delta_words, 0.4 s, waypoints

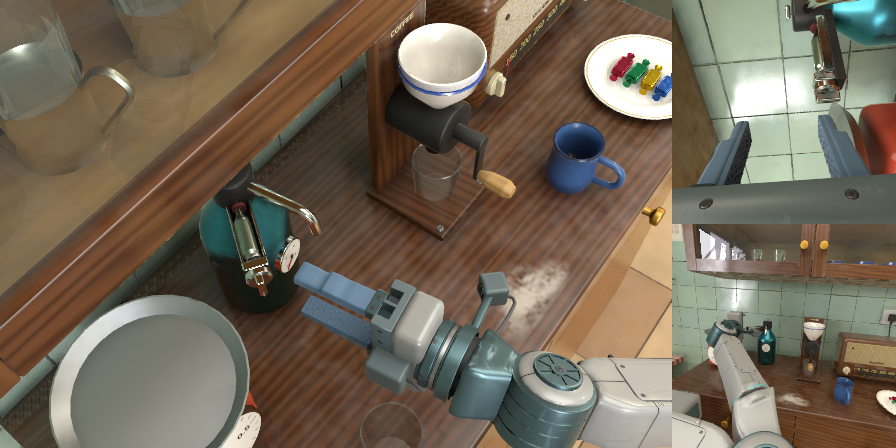R -61 608 321, -87 0 49, 0 100 0, 55. Camera 1742, -6 84 55, 100 7 0

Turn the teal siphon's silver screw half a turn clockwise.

R right 1 up 2 near 1 tipaway 0
